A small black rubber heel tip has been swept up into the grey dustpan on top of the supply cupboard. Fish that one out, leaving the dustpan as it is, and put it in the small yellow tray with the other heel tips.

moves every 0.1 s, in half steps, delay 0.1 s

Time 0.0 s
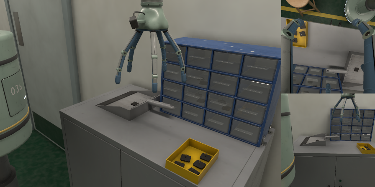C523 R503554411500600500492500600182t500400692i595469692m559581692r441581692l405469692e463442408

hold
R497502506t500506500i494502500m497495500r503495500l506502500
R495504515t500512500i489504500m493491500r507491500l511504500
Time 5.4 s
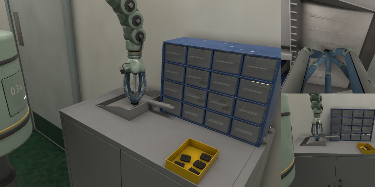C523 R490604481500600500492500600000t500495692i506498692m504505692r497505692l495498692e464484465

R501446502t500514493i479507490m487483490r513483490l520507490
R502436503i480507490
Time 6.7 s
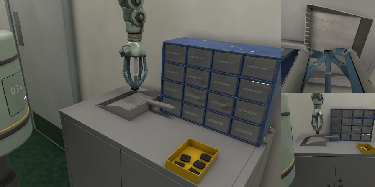C523 R491587479500600500492500600000t500495692i505498692m503505692r497504691l496499692e461468461

R523472411i481508490r512485491l519508490
R531478402502500496500i481508490r512485491l519508490
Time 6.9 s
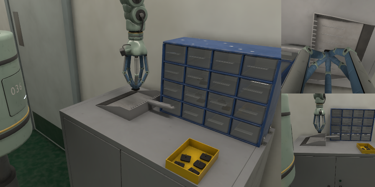C523 R491585473500600500492500600000t500495692i505498692m503505692r497504691l496499692e463464456

R536490397502500496500i481508490r512485491l519508490
R540494397502500496500i481508490m487484490r512485491l519508490
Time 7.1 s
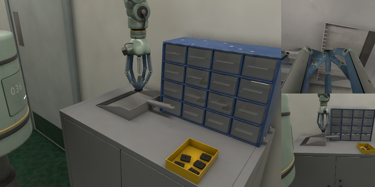C523 R496581461502600502492498600000t500495692i505498692m503505692r497504691l495499692e465461447

R547496400502500496500i481508490m487484490r513485491l519508490
R550500402501500495500i481509490m487484490r513485491l519509490
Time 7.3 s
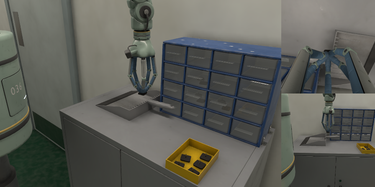C523 R499581453503600503492497600000t500495692i505498692m503505692r497504691l495499692e468460437

R553502403501500495500i481509490m487484490r513485491l519509490
R554506405501500495500i481509490m487484490r513485491l519509490
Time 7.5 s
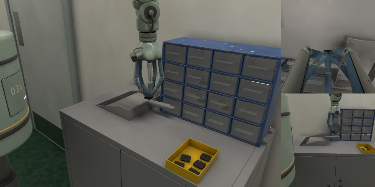C523 R506581439505600505492495600000t500495692i505498692m503505692r497504691l495499692e470461428

R555510407504500495500i481509490m487484490r513485491l519509490
R560514408503500494500i481509490m487484490r513485491l519509490
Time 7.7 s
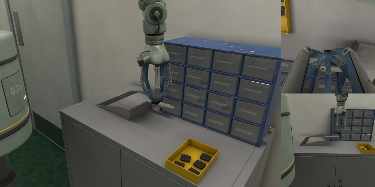C523 R512581429506600506491494599000t500495692i505498692m503505692r497504691l495499692e473463420

R560518411503502494500i481509490m487484490r513485491l519509490
R560522411501502495500i481509490m487484490r513485491l519509490
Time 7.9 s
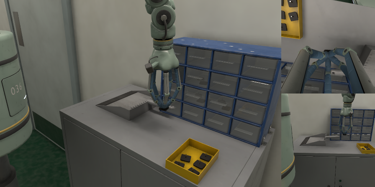C523 R516582422507599508491493599000t500495692i505498692m503505692r497504691l495499692e475467412

R562526414501500495500i481509490m487484490r513485491l519509490
R558530421501500495500i481509490m487484490r513485491l519509490
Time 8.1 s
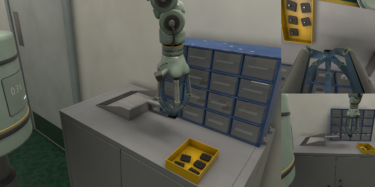C523 R525585410509599509492491599000t500495692i505498692m503505692r497504691l495499692e478473406

R551530432501500495500t500512494i481509490m487484490r513485491l519509490
R543530446501500495500i481509490m487484490r513485491l519509490
